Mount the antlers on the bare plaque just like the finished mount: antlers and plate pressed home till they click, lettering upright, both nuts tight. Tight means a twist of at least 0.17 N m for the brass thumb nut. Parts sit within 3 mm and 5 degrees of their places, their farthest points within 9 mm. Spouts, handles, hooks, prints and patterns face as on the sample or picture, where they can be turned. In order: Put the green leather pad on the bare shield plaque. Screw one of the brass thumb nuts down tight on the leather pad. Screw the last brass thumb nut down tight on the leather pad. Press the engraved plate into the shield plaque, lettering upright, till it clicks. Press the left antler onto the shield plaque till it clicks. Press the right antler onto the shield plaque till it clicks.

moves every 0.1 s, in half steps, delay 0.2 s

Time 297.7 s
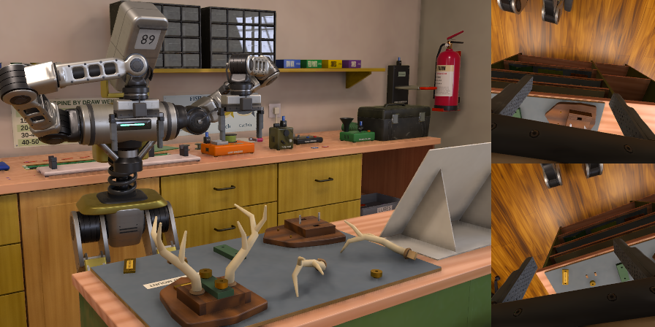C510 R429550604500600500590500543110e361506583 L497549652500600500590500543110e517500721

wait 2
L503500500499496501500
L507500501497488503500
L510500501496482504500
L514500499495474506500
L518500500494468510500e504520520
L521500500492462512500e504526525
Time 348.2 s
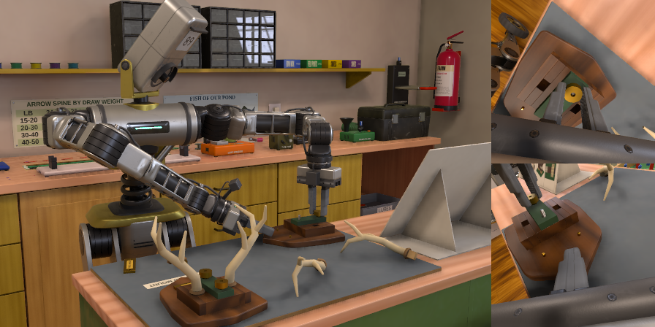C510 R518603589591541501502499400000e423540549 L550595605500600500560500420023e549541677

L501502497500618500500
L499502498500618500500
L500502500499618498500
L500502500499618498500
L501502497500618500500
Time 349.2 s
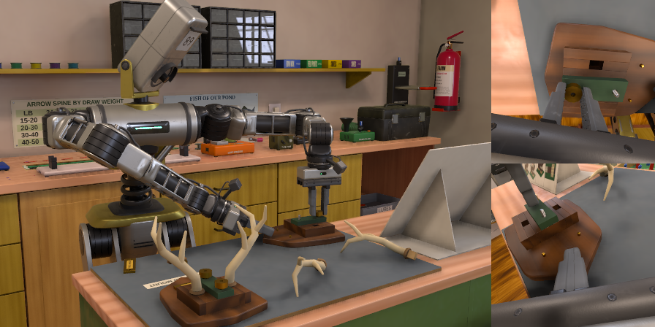C510 R518603588591541501502499400000e423540549 L550595605500600500400500502023e549541677

L502502499500618500500
L502502499500618500500
L502502499500620500500
L502502499498620501500
L502502499498618501500
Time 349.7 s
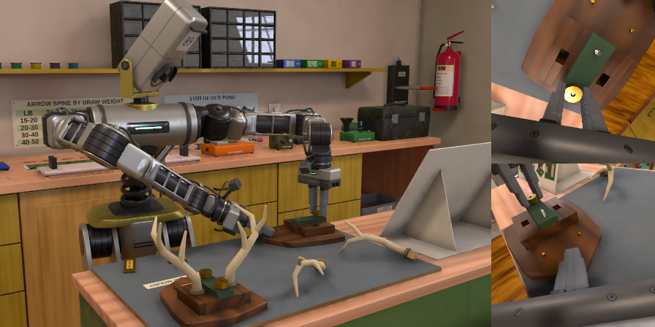C510 R518603588591541501502499400000e423540549 L550596605500600501448499586023e549541677

L502502499500618500500
L501502497500618500500
L501502497498618501500
L502502499498618501500
L502502499500618500500
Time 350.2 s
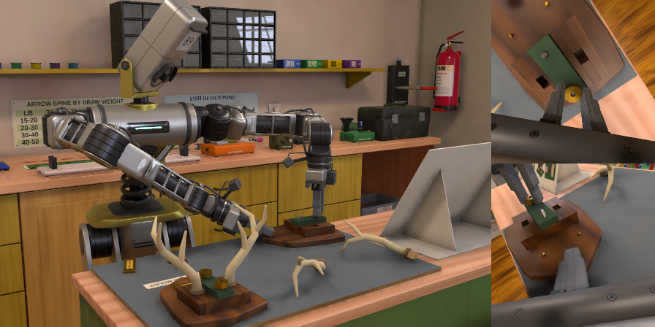C510 R518603589591541501502499400000e423540549 L550596605500600501564500577023e549542677

L501502497500610500500
L501502497498568501500
L501502497498524501500
hold
hold
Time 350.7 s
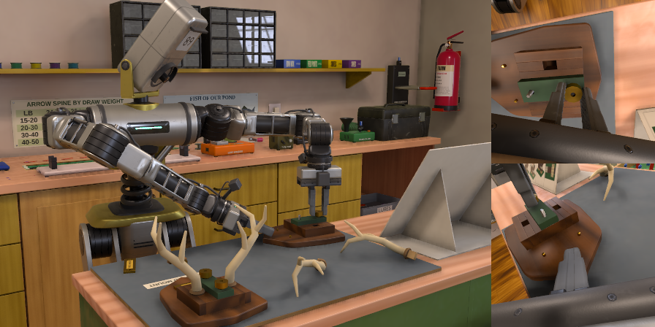C510 R518603588591541501502499400000e423540549 L550596605500600501599500513023e549542677

L501502497498488501512
L501502497498470501500
L500502500500436500500
L501502502500402500500
L502502499500388500500
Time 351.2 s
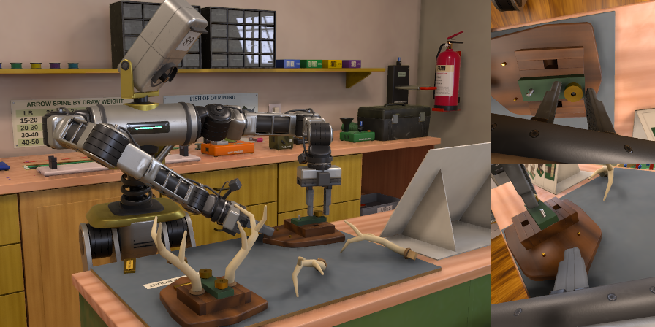C510 R518603588591541501502499400000e423540549 L550596605500600500593500538035e549542677

L502502499501384502500
L502502499499384503500
L502500499498384501500
L500500500500384500500
L500502500501384502500
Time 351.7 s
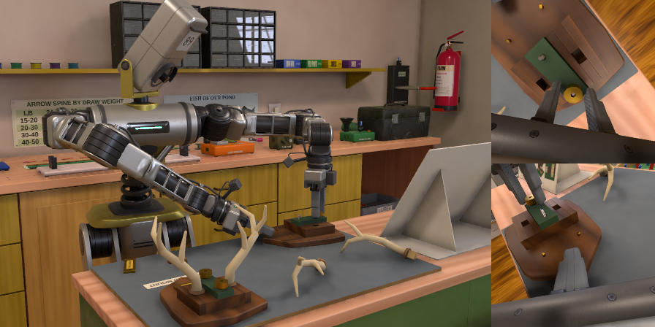C510 R518603589591541501502499400000e423540549 L550596605500600500510500599035e549542678

L501502497501384502500
L502502499500384500500
L502502499500384500500
L502502499500384500500
L502502499501384502500
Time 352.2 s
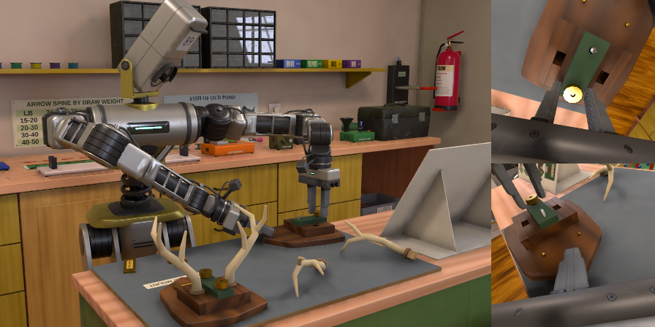C510 R518603588591541501502499400000e423540549 L550596605500600500422500563035e549542678

L500502500501384502500
L500500500500384500500
L502500499500386500500
L502502499500386500500
L502502499500384500500
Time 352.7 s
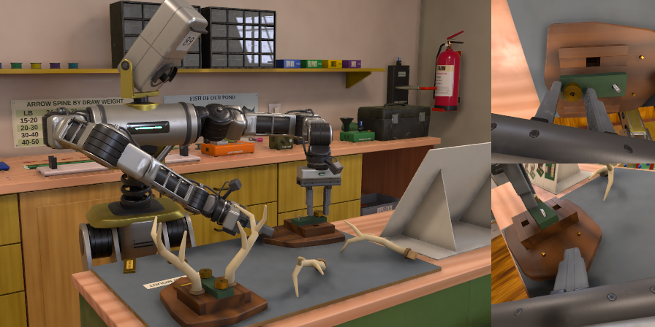C510 R518603588591541501502499400000e423540549 L550596605500600500408500460035e549542678

L501502497500384500500
L501502497501384502500
L502502499501384502500
L500502500500384500500
L500502500500384500500
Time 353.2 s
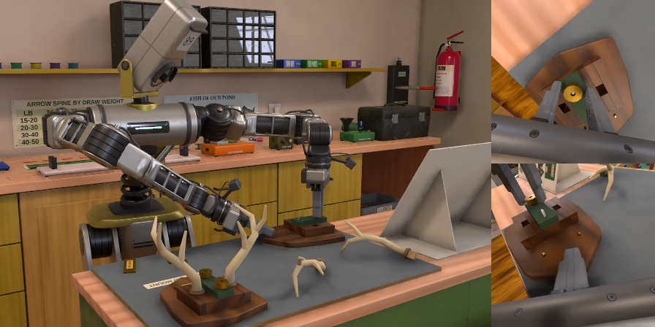C510 R518603588591541501502499400000e423540549 L550596605500600500494500400035e549543677

L502502499500384500500e503492501
L502500499501384502500
L502500499499392503500
L500502500500432500500
L502502499500476500500
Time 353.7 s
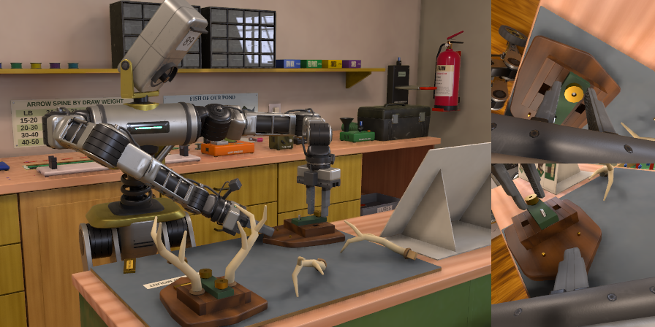C510 R518603588591541501502499400000e423540549 L550596605500600500586500448035e549541678

hold
hold
hold
hold
hold
hold
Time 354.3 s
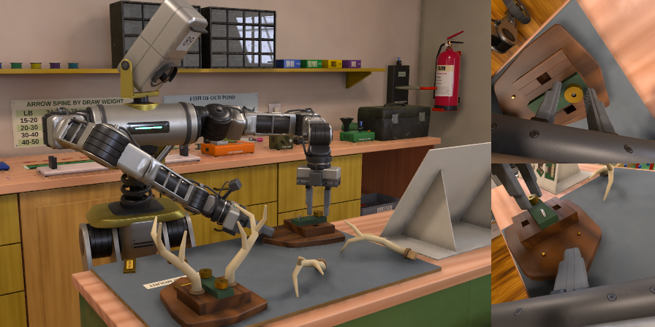C510 R518603588591541501502499400000e423540549 L550596605500600500594500466035e549541678

hold
L501502497500500500466
hold
L502502499
hold
L502502499500524500500
L502502499500564500500
L502502499500592500500
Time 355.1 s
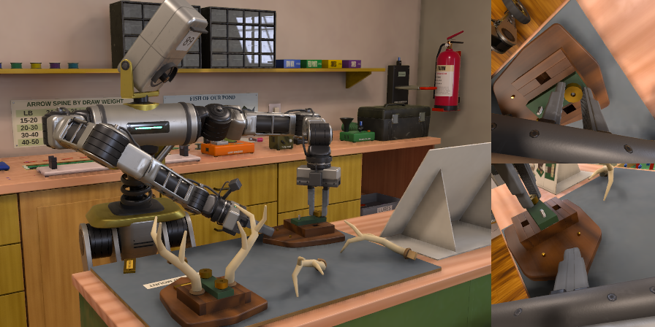C510 R518603588591541501502499400000e423540549 L550596605500600500592500460024e549541678

L502502499500600500500
L502502499500600500500
L502502499499600498500
L502502499499602498500
L502502499499602498500
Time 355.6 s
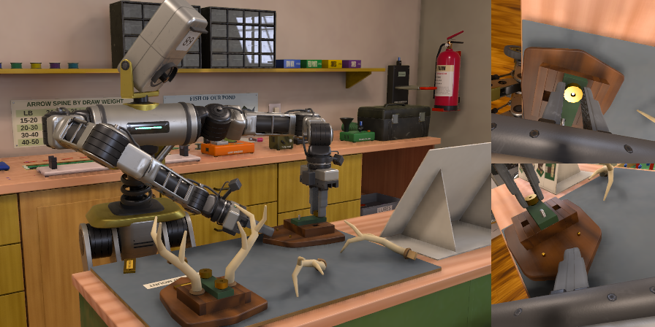C510 R518603588591541501502499400000e423540549 L550596605499600500533500406024e549542678

L502502499499602498500
L502502499499602498500
L502502499499600498500
L502502499499600498500
L502502499499594498500
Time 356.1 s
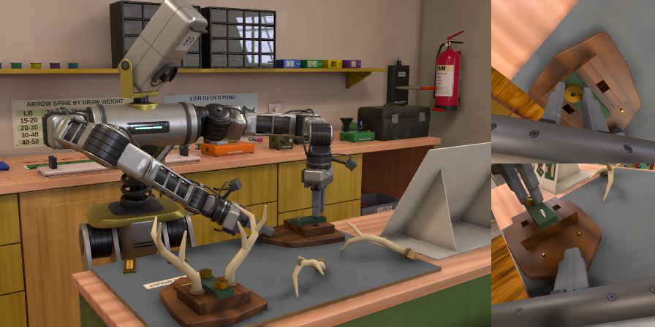C510 R518603588591541501502499400000e423540549 L550596605499600500434500425024e549542677

L501502497497582499500
L501502497497574499500
L501502497497572499500
L501502497497572499500
L501502497497572499500
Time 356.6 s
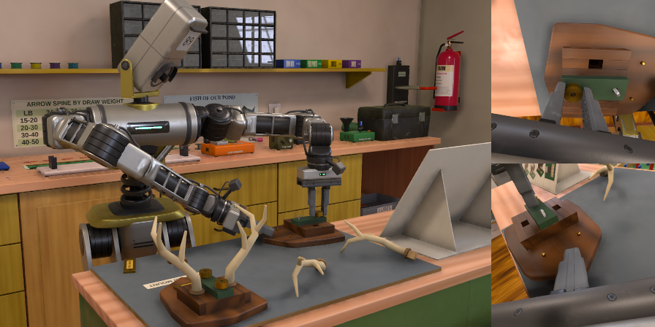C510 R518603588591541501502499400000e423540549 L550596605499600501400499492024e549542677

L501502497497572499500
L501502497497574499500
R502502499500500500500 L502502499500490500500
hold
L502502499500482500500
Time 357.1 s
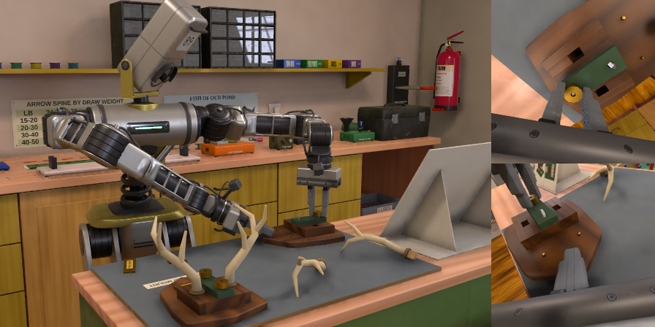C510 R518603588591541501502499400000e423540549 L550596605500600501410499544024e549543677

hold
hold
R500512500 L502502499500504500500e500514500
R498520501 L502502499500512500500
R496522501 L502502499500522500500
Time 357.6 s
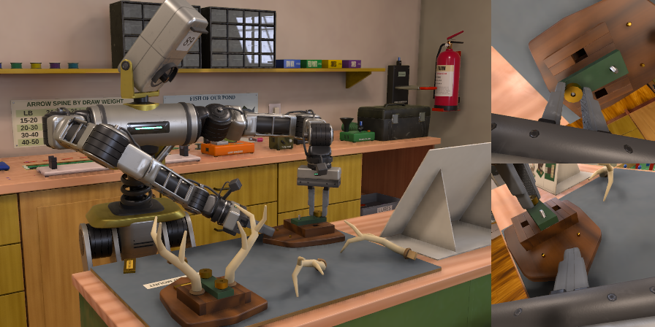C510 R519603588591541501502499400000e423540549 L550596605499600501404499529024e549544677

L502502499500528500500
L500502500500530500500
L500502500500526500500
hold
L500502500501512502500
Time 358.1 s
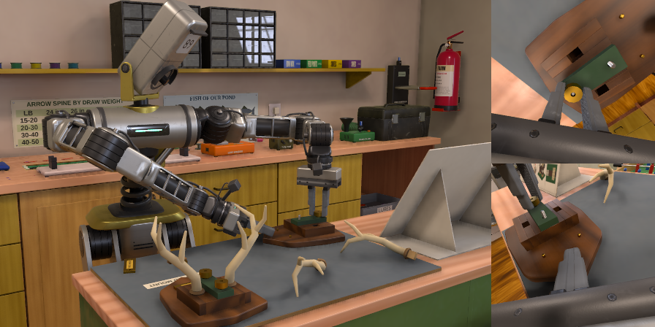C510 R519603589592538501502499400000e423542549 L550596605500600501411499546024e549544677

hold
hold
L500502500501506502513
hold
L500500500500504500500
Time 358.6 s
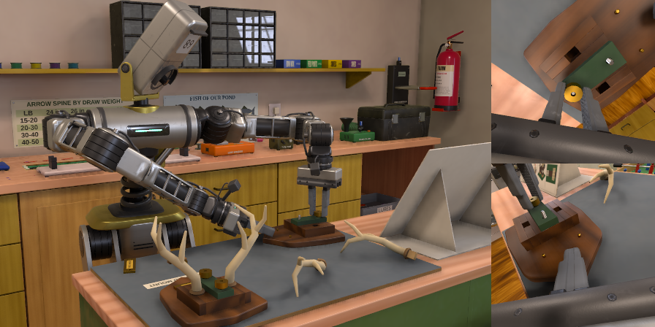C510 R519603589592538501502499400000e423542549 L550596605499600501413499549037e549544677

hold
hold
hold
R489492499 L501480497
R473466496501500508500 L496462493500496500500
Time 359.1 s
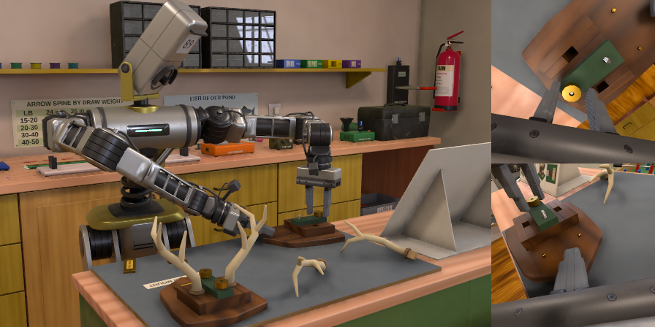C510 R518603589592539501502499400000e423542549 L550595606499600501414499551037e549544677

R449448488500500513500 L462466471500486500500
R426456483500500519500 L433478451500478500500
R448476484500500513500e457460479 L449492462500484500500
R483492493e464526474 L483498487500494500500
R498500501501500502500e471558476
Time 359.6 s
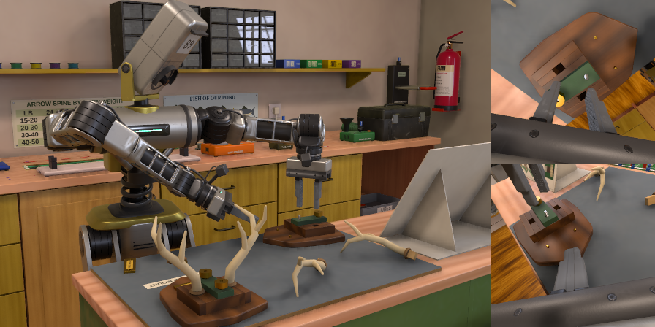C510 R506594585587549501502500400000e414526544 L540589598500600501408499540037e551550667

Re472564480
Re471572484
Re473572490
Re475572496
Re477574501
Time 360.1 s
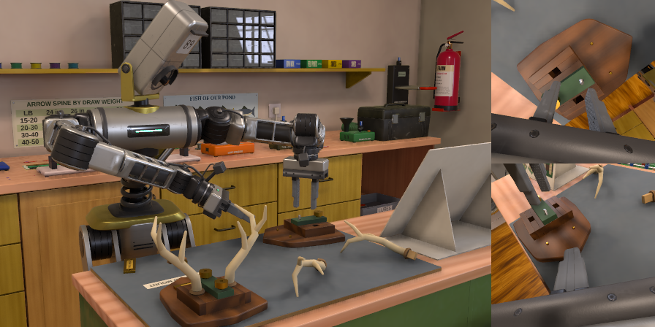C510 R506593586587549501502500400000e407544540 L540589598499600501408499540037e551550667

Re477574506 L500502500
Re479574512
Re478576516
R497502499498500501540e479572520 L497502499500498500506
R459496486500500513540e466522499 L466502476500486500500
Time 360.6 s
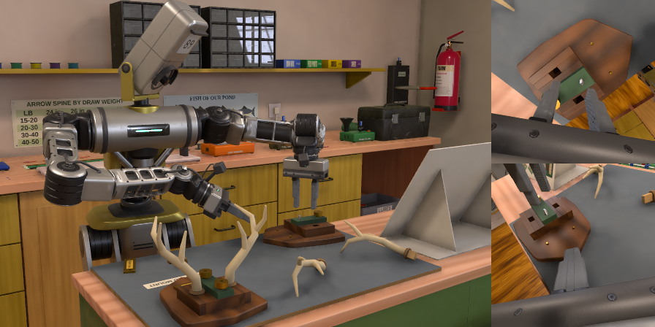C510 R506594586587549501502500400000e400564541 L540589598499600501408499540037e551550667

R412490473500500525534e443460469 L426502445500472500500e503528421
R386486463499498534500e431424458 L403502427500464500500e499516399
R380488463499498540500e429414465 L401502426500458500500e495494394
R378488466500500544500e428414476 L401504428500456500500e488484392
R378488464498500545500 L401504428500454500500e477490390
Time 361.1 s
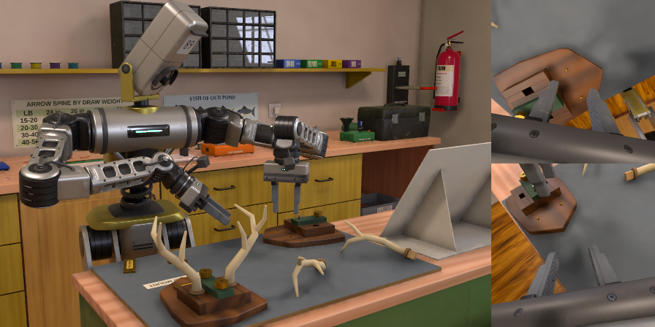C510 R483591579573569502502500400044e385555536 L521589584499600501401499515043e551553647

R377486462499500547500 L401504428500452500500e469484392
R375486462499500547500 L402504430500454500500e459486393
R375484462499500547500 L401502428498454501500e450486399
R375484462500500544500 L401504428498456501500e441480402
R375482462500500542500 L401504428498458501500
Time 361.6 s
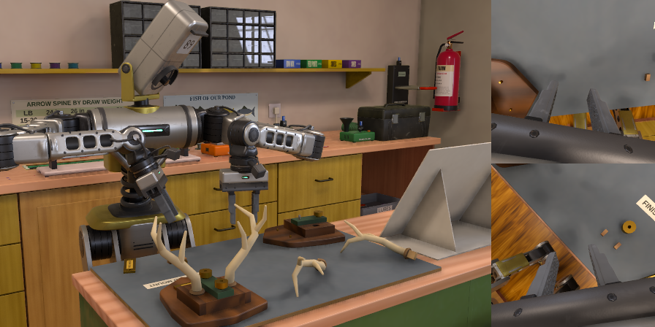C510 R450587568538592501503500400044e365537535 L494591564500600501404500472043e541549617

R375482462499500540500 L401504428498460501500
R380482463500500538500 L406506431498464501500
R387482465499500534500 L412512435500470500500
R411484474500502523500 L441526457500480500500
R438488481499502515500e457490523 L475536483498490501500
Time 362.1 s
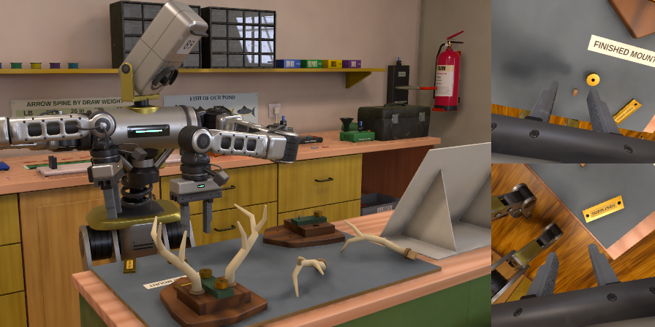C510 R417583559504600501503501400044e345532542 L468592545500600501420501440043e519547594

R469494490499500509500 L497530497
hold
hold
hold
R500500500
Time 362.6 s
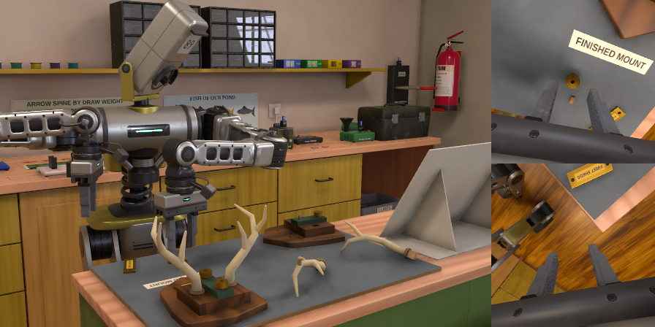C510 R409581556497600501503501400044e339531545 L465598543500600500423500437043e516549593

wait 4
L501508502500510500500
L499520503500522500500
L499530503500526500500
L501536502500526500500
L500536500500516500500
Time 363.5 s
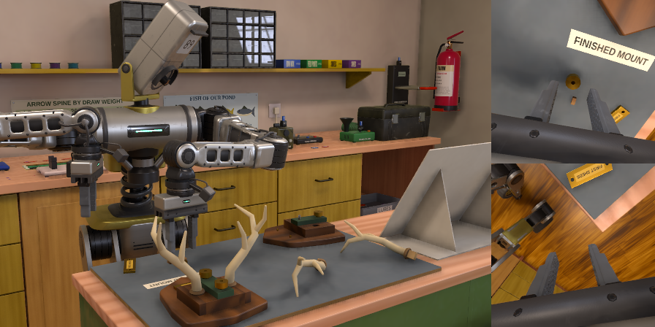C510 R409581556497600501503501400044e339531545 L464601543500600500416500445043e517551593

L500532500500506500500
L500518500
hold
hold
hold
